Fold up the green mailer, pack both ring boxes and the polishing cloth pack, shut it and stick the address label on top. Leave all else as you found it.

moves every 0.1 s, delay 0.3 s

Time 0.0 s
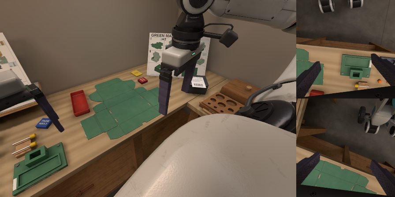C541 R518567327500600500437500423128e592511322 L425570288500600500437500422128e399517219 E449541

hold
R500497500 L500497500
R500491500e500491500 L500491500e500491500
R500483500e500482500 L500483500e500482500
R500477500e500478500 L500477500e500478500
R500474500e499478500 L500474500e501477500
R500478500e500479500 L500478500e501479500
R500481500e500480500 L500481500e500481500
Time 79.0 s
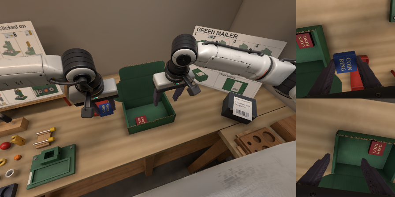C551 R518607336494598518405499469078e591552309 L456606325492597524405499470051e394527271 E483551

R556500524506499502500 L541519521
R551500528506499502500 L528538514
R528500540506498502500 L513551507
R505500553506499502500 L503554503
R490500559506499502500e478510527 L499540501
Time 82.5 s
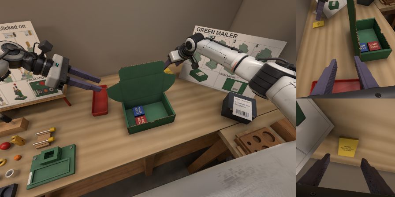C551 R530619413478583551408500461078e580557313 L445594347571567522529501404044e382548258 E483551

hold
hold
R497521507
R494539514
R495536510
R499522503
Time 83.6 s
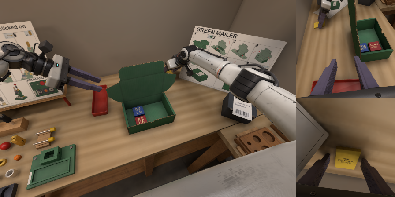C551 R529633417478583551408500461078e569562314 L445594347571567523530502405044e382548258 E483551

hold
hold
hold
hold
hold
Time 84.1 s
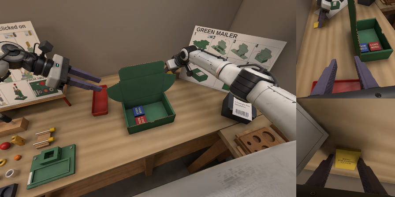C551 R528634417478583551408500461055e569562314 L445594347571567523530502405044e382548258 E483551

R500499500500500500494
hold
R500500500
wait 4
R499500499
hold
hold
hold
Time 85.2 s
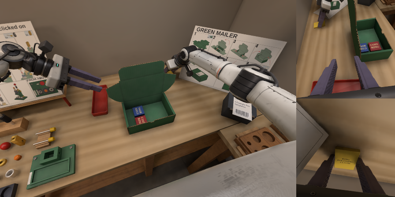C551 R528634417478583551408500461054e569562314 L445594347571567523530502405044e382548258 E483551

R500472500
R501446499
R505438494e527475501 L500499500
R510446485e534477496
R522467470499501500500
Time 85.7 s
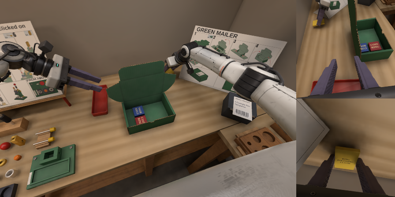C551 R528629417478583552408500461054e572560314 L445594347571567523530501405044e382548258 E483551

R531488455499502500500
R533498447
R530500444499501501500
R525500442499502500500
R521501440499502500500
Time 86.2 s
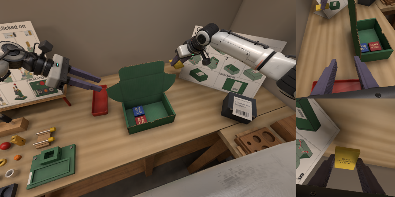C551 R537607405480583552407501463054e594552308 L445594347571567523530501405044e382548258 E483551

R519501439
R517500439499501500500
R510500441499502500500
R497500445
R472499460499502500500
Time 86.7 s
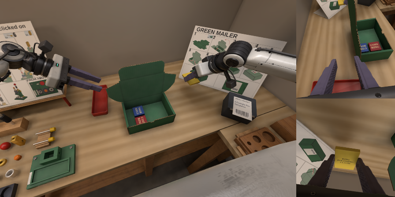C551 R552607369481582554406501466054e619545286 L445594347571567523530502405044e382548258 E483551

R450499477e479524532
R439498487499502500500e466531547
R437496489e456533548 Le499496500
R438496488e450532544
R441500489e446527538
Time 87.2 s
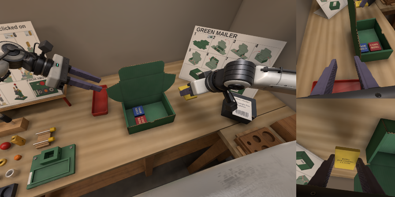C551 R538606348483583554405501469054e622544282 L445594347571567523530502405044e382548258 E483551

R451516492e454525525
R465535494e467526510
R482551496500500501500e486526496
R495556498e497521490
R500541499e501514491
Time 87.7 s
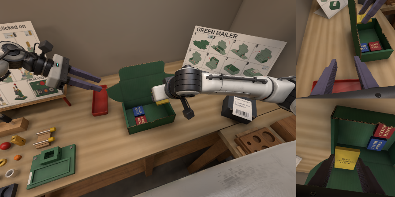C551 R508610342484583553405501470054e595560304 L445594347571567523530502405044e382547258 E483551

R501521499
R501508499
hold
hold
R501505500
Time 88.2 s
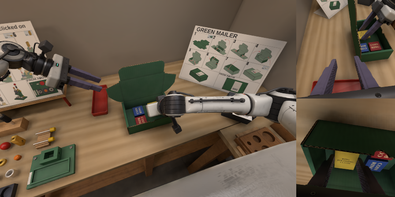C551 R504630341483583553405500470054e591570302 L445594347571567523530502405044e382547258 E483551

R500509500500500500511
R500506500
hold
hold
hold
